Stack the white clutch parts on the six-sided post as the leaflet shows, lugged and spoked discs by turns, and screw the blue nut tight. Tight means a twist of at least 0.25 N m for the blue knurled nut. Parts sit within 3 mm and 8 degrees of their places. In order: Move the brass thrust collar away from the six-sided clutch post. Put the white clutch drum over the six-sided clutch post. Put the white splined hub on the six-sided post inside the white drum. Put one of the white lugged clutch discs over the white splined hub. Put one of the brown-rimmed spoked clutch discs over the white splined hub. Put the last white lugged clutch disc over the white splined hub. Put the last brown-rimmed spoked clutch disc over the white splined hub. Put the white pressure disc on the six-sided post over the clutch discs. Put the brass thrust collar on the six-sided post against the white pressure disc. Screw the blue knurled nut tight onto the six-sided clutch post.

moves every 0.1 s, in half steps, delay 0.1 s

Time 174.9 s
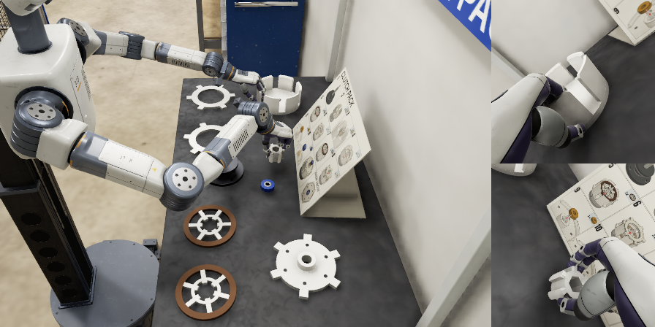C542 R528719509500600500581500558040t515519624i524576625m506573625r490543557l479541552e465677424 L517728597541591498409541504012t515468625i521437626m504446626r487445622l472442609e395682616

L497484497t503469487i500516494m501506496r501504498
L492468488499504499500t503472488i500513495r501505498l500502499
L488452478500508497500t503470487i499512496m501508496r501505498l500503499
L484446468500512497500t503467484i499513495m500508496
L480446464500512497500t503463481i499515494m500509495r501506497
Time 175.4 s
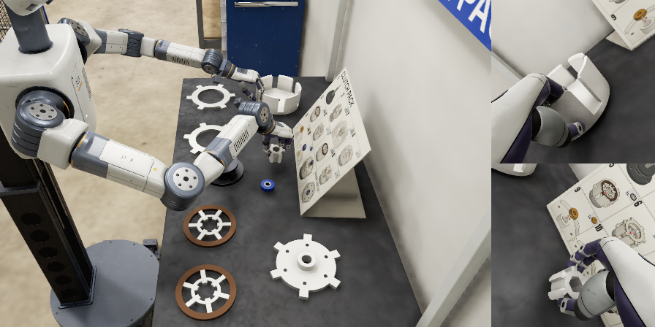C542 R529720509500600500581500558040t514519624i524576625m506573625r490543557l479541552e465677424 L515724595539592497408539507005t516464624i521442624m505447625r488446622l472443609e394679617

L483460472500510497500r501507497l502501500
L489472483t503464481
hold
L497492497
L499494499500502494500
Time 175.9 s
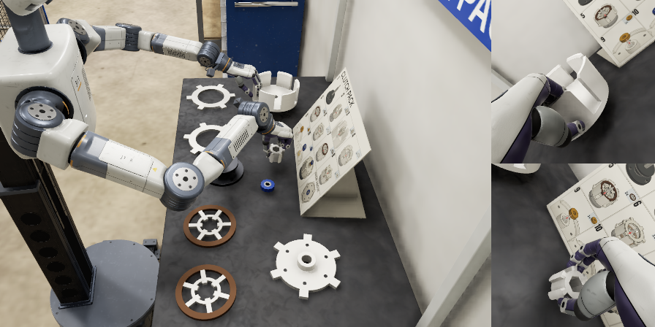C542 R529719509500600500581500558040t514519624i524576625m506573625r490543557l479541552e465677424 L512717589538592494409539513004t516463624i520442624m504447625r488446622l472444609e393676620

hold
L499494501502500493500
L499494501
hold
L499492499
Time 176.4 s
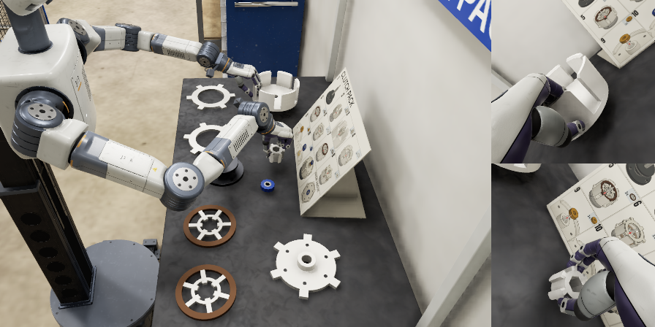C542 R529719509500600500581500558040t514519624i524576625m506573625r490543557l479541552e465677424 L512716589540592494409540514004t517463624i520442624m504447625r488447622l472444609e392676620

Rt502507499i499494499m501499499 L492486494500502494500
L481478485500504494500
L460466472502510496500t502465481i500514495r501507496e475474517
Rt501509499i499493499m500498500 L442454458502514496500
Rt501510499l500501500 L429446446499520496500
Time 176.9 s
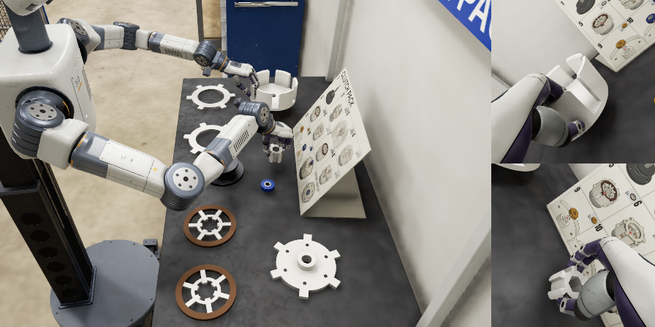C542 R529719509500600500581500558040t515519624i524576625m507573625r490543557l479541552e465677424 L508713586540591493410541517004t517463624i521442624m504447625r488447622l472444609e389674621

Ri499492499r500500499 L419446439500526497500
L415446437500530497500
Rt501508499i499494499 L413448436500532497500
Rt501507499m500499499 L415452434499534496500
Rt501506499i499495499m500500499r500500501 L413456433499536496500t501465482r500506497l502501500
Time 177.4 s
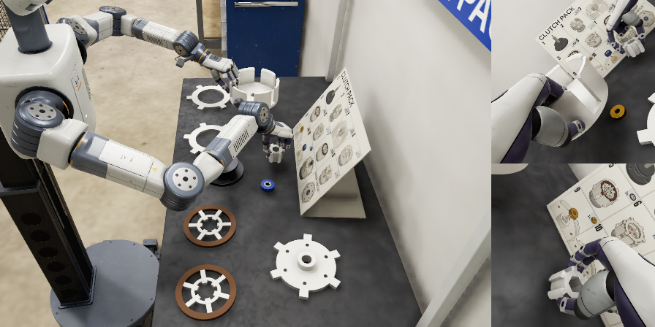C542 R529719509500600500581500558040t515519625i524576625m507572625r490543557l478542552e465677424 L488701571538591485416541536004t517463624i521441624m504447625r488447621l472444609e378662627

Rt501505500r500499501l501499501 L412462431499538496500
Rt501506499r500499502l501499502 L412464429500538497500
Rt501509498i499493499m500498500l500499501 L418466423499538496500
Rm499497500r499500499 L427466415499538496500
Rr499501498l500501499 L446464406497536497500
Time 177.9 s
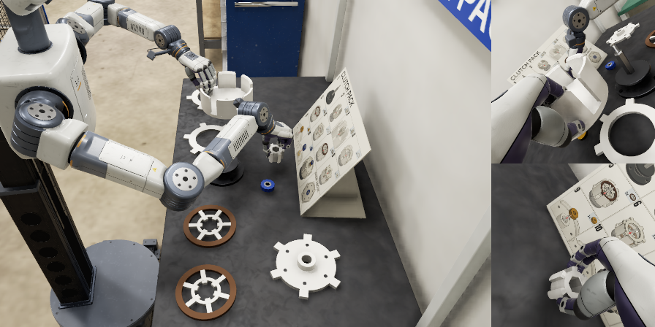C542 R528719509500600500581500558040t516519624i523576625m507573625r490542558l479541553e465677424 L467692553532591474432541561004t516463624i521441624m504447625r487447621l473444609e370653629

Rt500510498m499496499l500501498 L464460397497536497500
Rm500497499 L487460395497534497500
L507462396497532497500e612548470
Rr500500499 L533474412497526497500
L552486433497520497500
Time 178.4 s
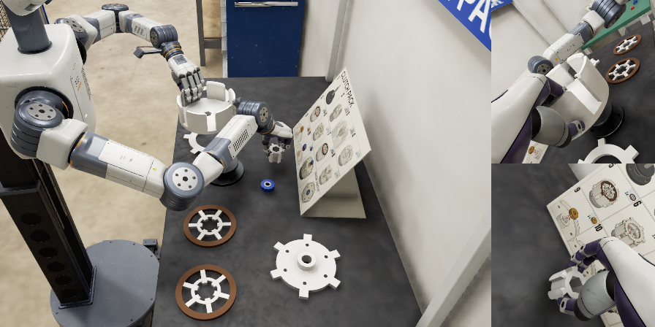C542 R528719509500600500581500558039t515519624i523576625m506572625r490543557l478542551e465677424 L459684528523591466453541578004t516463624i521442624m504447625r487446621l472444609e386661626

L561506454497516497500
L556518470497512497500t500465482r501508496l501502499
L539524483496508496500
L523514490496504496500t503461480i499514494m501506497r500502499l499500500
L512502495t503459479
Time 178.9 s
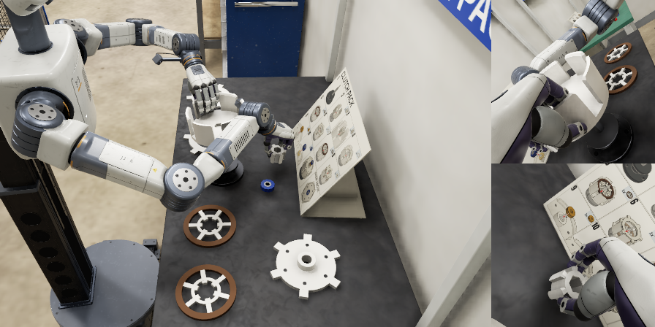C542 R530719508500600500582500557039t515519624i523576625m506572625r490543556l478542551e465676423 L471687517517592464464540584004t518468625i521447623m504451622r488451619l474446608e405670617

L506494495i499510495
Ll500501500
hold
hold
R498496507
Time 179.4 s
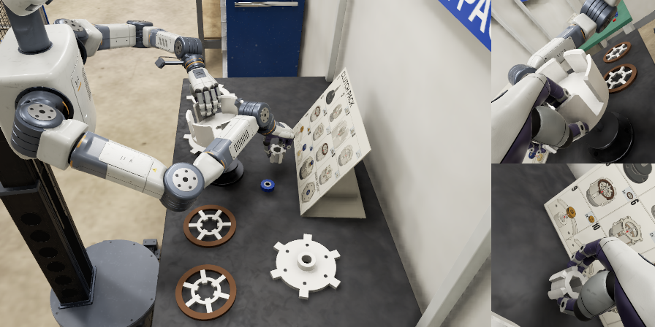C542 R529719508500600500582500557039t515519624i523576625m506572625r490543556l478542551e465676423 L472689516517591463465541585003t520468625i521449622m505452622r488450619l473446609e405671616

R507490507
R511484506
R515478502
R524462497 L501494499t500462481i499512494m500505497r501501500
R534444487 Li499515493m500507496r501502499
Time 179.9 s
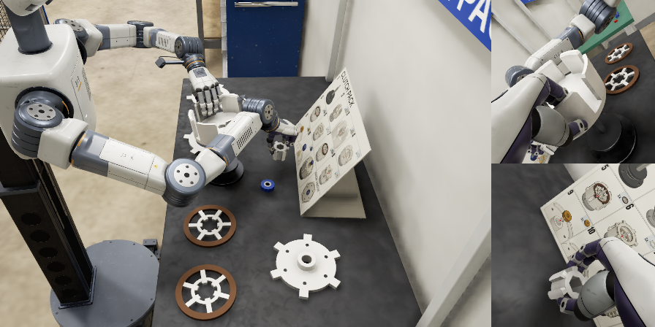C542 R532716508500600500581500558039t515519624i523576625m506572625r490543556l478542551e466675425 L473688516518591462466542584002t521464624i521445623m505449623r487449620l473446609e406671616

R534426469500506500500 Lt498466483i499518492r501504499
R526414449499512499500t499510499i500493499e508466476 Lm500509495
R506416427499524499500 L497494500496500498500
R485430413497534500500 L497494500
R465444407496542498500 Lt497467483i502518491r500500499
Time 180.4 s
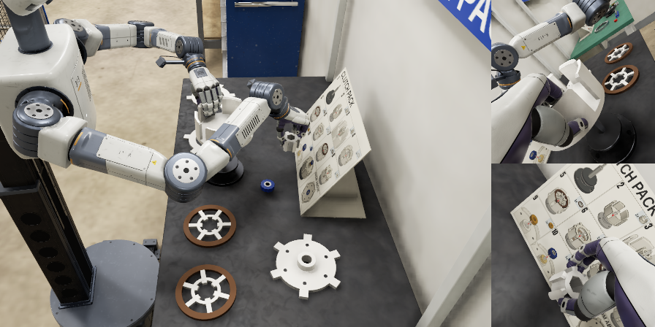C542 R538697497500600499588500548039t514519624i523576625m506572625r490543556l478542551e469666421 L473688516517591462465541584001t522463624i517444623m505449624r488451620l473446609e406671616

R451456406496544498500t501508499
R441470410496538498500i499494499
R438480418497530500500t502507499m500498499 Lt496467484m500508495r500502499
R447488440497518500500i499495499r500500501l501500501
R462494462499508501500i500495500
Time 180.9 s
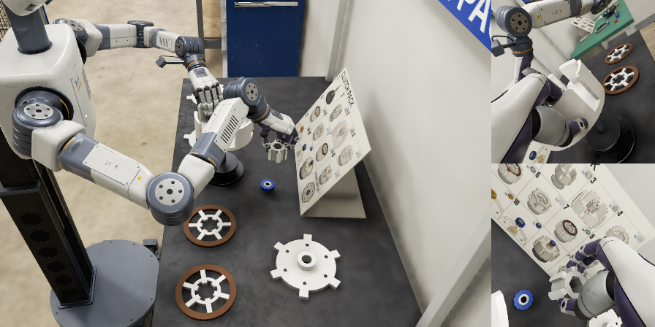C542 R525688474502600497598499518040t514519624i523575625m506572624r490543556l478542551e464664402 L473688516517591462465541584001t522463624i517444623m505449624r488450620l473446609e406671616

R482498484499502501500
Rt501509499
Rt501508499 Lt495467483i502519491m500509494
hold
Rt501507499
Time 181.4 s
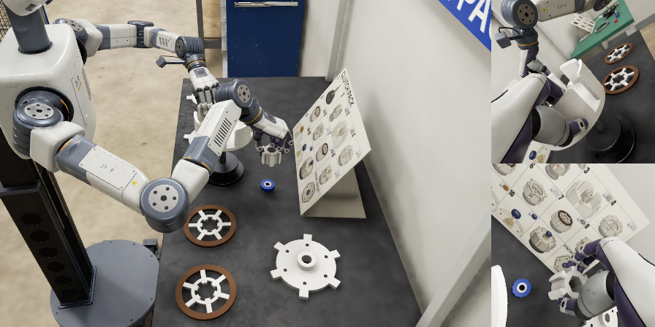C542 R522688471501600496599499516040t515519624i524576626m506572624r490543557l478542552e462663397 L473688516517591462465541584002t523463624i521444623m506449623r488450620l473446609e406671616

Rt501506499i499495499m500498500 Lt493467483i498517492
R497498500r500500501l500499501 Li497515493r501506497
R497498500
Rr500499501
hold
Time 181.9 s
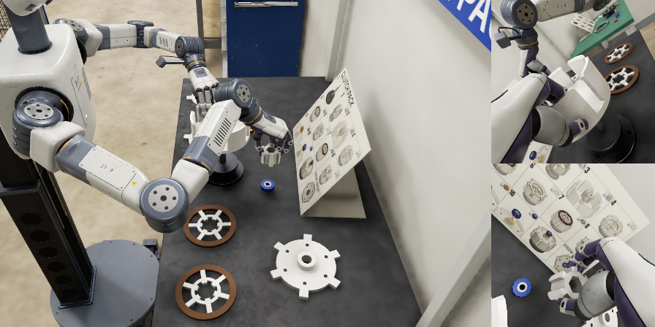C542 R522688471501600496599500517040t515519624i523576625m506572625r490543558l478541553e462663397 L473688516517591463465541584003t522464624i522444623m507448624r488448621l473446609e406671616

hold
Rt500507499 L504500502493510498500
L508504503490516498500
Rr500501499 L508508503490514498500t493468484i498517492m498511493
L503510500
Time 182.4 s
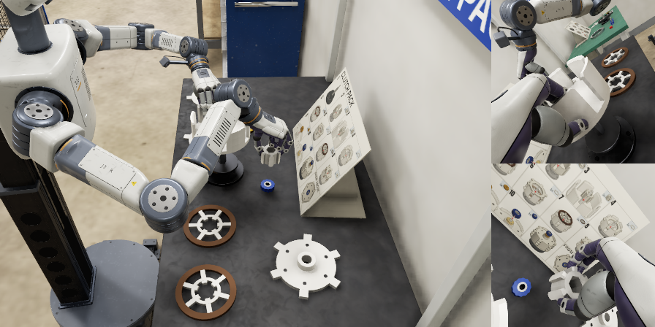C542 R522688471501600496599499517040t515519624i523575625m506572625r490542558l478541553e462663397 L474689516514590459471544585003t522464624i521444623m507448624r488448621l473446609e407672615

L499520501
L497526500i502519491m502509494
L499526501
L500518500497498497500
L497510500497496497500
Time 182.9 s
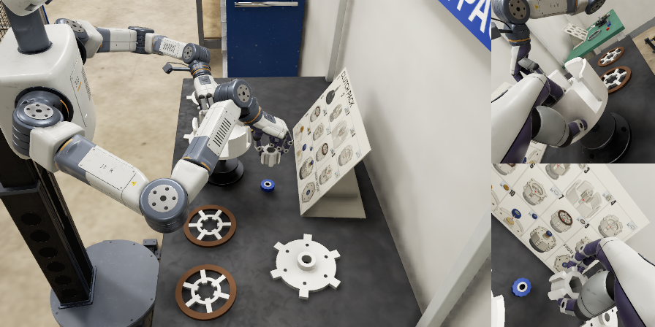C542 R522688471501600496599499517040t514519624i523575625m506572625r490543558l478541553e462663397 L474695516513590458472544585002t520464624i520444623m502449623r488449620l473446609e406676614

L493504498497494497500i500517492m503510494
L493502498
L496502498
L503500500497506500500t492467484i496515493
L507500502497512500500
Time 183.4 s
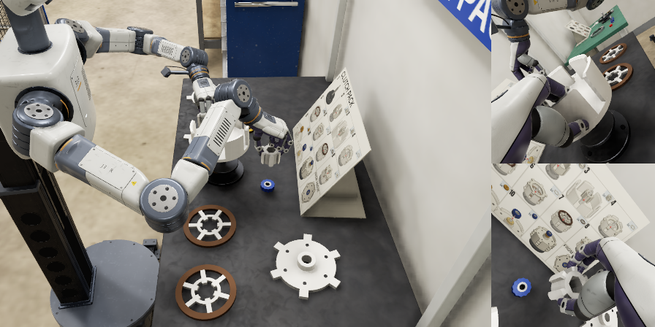C542 R522688471501600496599499517040t514519624i523575625m506572625r490543558l478541553e462663397 L474697516515589458469545584003t523465624i525445623m508449623r488448621l474447609e404676614

L507500502
L503498503
R497498500 L496496501497496497500i498516492m497510493
L490498498497492497500e491490508
Rt502507499 L493500498
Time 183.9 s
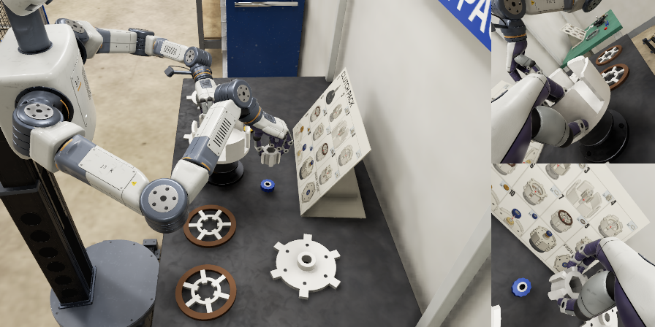C542 R522688471501600496599499517040t514519624i523575625m506572625r490543558l478541553e461663397 L474698516513590458472544585003t522465624i520445623m508449623r488449620l473447609e405677613

L499502501497500497500
L503502503t492468485i500517492m497511493r501505497
hold
hold
hold
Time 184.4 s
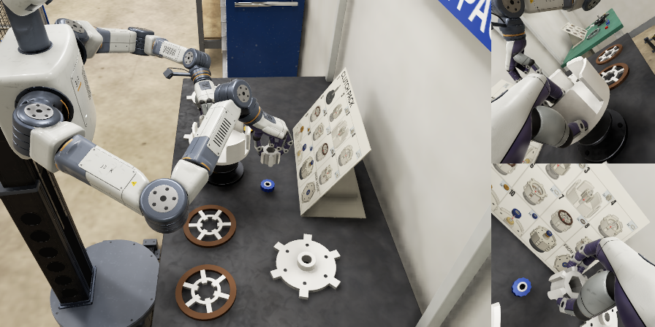C542 R522688471501600496599499517040t516519624i523576625m506572625r490543558l478541553e461663397 L474699516513590458472544585003t521465624i518446623m507449623r488449620l473447609e405677614

L499504501497500494500t491474489i502512495m498508495r501504498
L500516503496500493500t491478491i502510495m498507495
L500528503t491481493i502509496r500503498
Rt500508499m500498499 L499536501497500497500t492482494i501506498m499507496r500503498l499499500
L497546500t492484494i500505498m499506496r500503499
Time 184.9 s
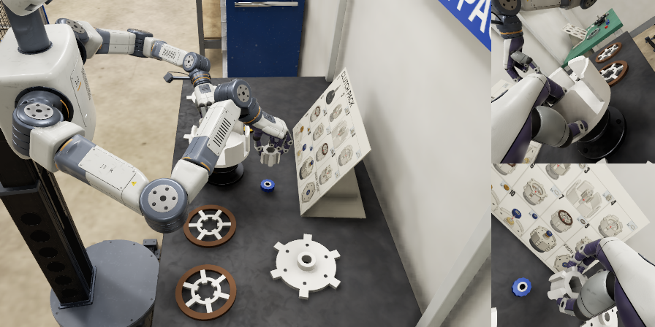C542 R522688471501600496599499517040t516519624i523576625m506572625r490543558l478541553e461663397 L474703516515589457473546585004t520465624i521445623m505449623r488448620l473447609e404679614

L499550499t492485495i500504499m499505497r501502499
Rl501501499 L500546500t493486495i500505498
Rt500508499i499494499 L503542500t493487496m500504498
Rr500500499 L503546497t497485495i500504499m501501500r499499500
L503548497503502503500t498489497i500504499
